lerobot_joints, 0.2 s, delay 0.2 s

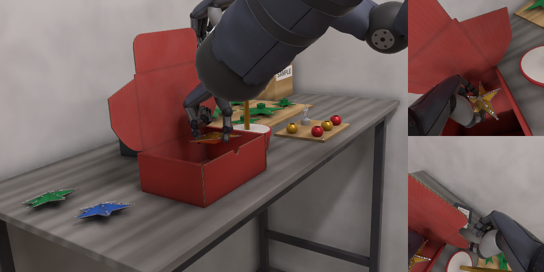R joints 50 12 -21 80 19 -88 13, 686 -169 1046, 0 0 -100, 100 10 0, 18, tips 15 30 125, 21 64 126, 4 63 126, -12 64 122, -28 66 109. L joints 52 -6 -63 62 12 -86 74, 598 -68 886, -10 -3 -99, -95 -29 10, 26, tips 16 -20 124, 15 -76 125, 6 -45 65, -10 -42 58, -22 -41 52. Torso joints 775. Base. Camera -12 593 1148, 66 -69 -28, -73 -68 -6
{"right_j1.pos": 50.3, "right_j2.pos": 11.6, "right_j3.pos": -20.7, "right_j4.pos": 80.3, "right_j5.pos": 18.6, "right_j6.pos": -88.0, "right_j7.pos": 13.3, "right_grip.pos": 19, "right_thumb_x.pos": 15.1, "right_thumb_y.pos": 30.3, "right_thumb_z.pos": 124.6, "right_index_x.pos": 21.0, "right_index_y.pos": 63.7, "right_index_z.pos": 125.5, "right_middle_x.pos": 4.1, "right_middle_y.pos": 63.1, "right_middle_z.pos": 125.5, "right_ring_x.pos": -12.4, "right_ring_y.pos": 63.6, "right_ring_z.pos": 121.8, "right_little_x.pos": -27.8, "right_little_y.pos": 66.3, "right_little_z.pos": 109.3, "left_j1.pos": 51.7, "left_j2.pos": -6.0, "left_j3.pos": -62.8, "left_j4.pos": 62.3, "left_j5.pos": 12.4, "left_j6.pos": -85.8, "left_j7.pos": 73.7, "left_grip.pos": 27, "left_thumb_x.pos": 15.5, "left_thumb_y.pos": -19.5, "left_thumb_z.pos": 124.2, "left_index_x.pos": 15.3, "left_index_y.pos": -76.1, "left_index_z.pos": 125.2, "left_middle_x.pos": 6.1, "left_middle_y.pos": -44.9, "left_middle_z.pos": 64.6, "left_ring_x.pos": -10.0, "left_ring_y.pos": -41.6, "left_ring_z.pos": 58.0, "left_little_x.pos": -21.7, "left_little_y.pos": -41.1, "left_little_z.pos": 52.2, "t1.pos": 775.4, "forward.pos": 0.0, "left.pos": 0.0, "turn_left.pos": 0.0}

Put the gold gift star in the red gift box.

{"right_j1.pos": 50.1, "right_j2.pos": 11.6, "right_j3.pos": -20.7, "right_j4.pos": 80.5, "right_j5.pos": 18.5, "right_j6.pos": -88.0, "right_j7.pos": 13.3, "right_grip.pos": 19, "right_thumb_x.pos": 15.0, "right_thumb_y.pos": 30.3, "right_thumb_z.pos": 124.6, "right_index_x.pos": 20.9, "right_index_y.pos": 63.4, "right_index_z.pos": 124.8, "right_middle_x.pos": 4.1, "right_middle_y.pos": 63.0, "right_middle_z.pos": 125.5, "right_ring_x.pos": -12.5, "right_ring_y.pos": 63.6, "right_ring_z.pos": 121.8, "right_little_x.pos": -27.7, "right_little_y.pos": 66.2, "right_little_z.pos": 109.3, "left_j1.pos": 54.3, "left_j2.pos": -5.5, "left_j3.pos": -75.2, "left_j4.pos": 54.7, "left_j5.pos": 20.0, "left_j6.pos": -76.4, "left_j7.pos": 80.9, "left_grip.pos": 11, "left_thumb_x.pos": 16.0, "left_thumb_y.pos": -25.6, "left_thumb_z.pos": 123.3, "left_index_x.pos": 15.9, "left_index_y.pos": -69.0, "left_index_z.pos": 124.3, "left_middle_x.pos": 6.1, "left_middle_y.pos": -44.9, "left_middle_z.pos": 64.6, "left_ring_x.pos": -10.4, "left_ring_y.pos": -41.0, "left_ring_z.pos": 58.7, "left_little_x.pos": -21.3, "left_little_y.pos": -40.7, "left_little_z.pos": 52.4, "t1.pos": 776.2, "forward.pos": -0.2, "left.pos": 0.0, "turn_left.pos": 0.0}
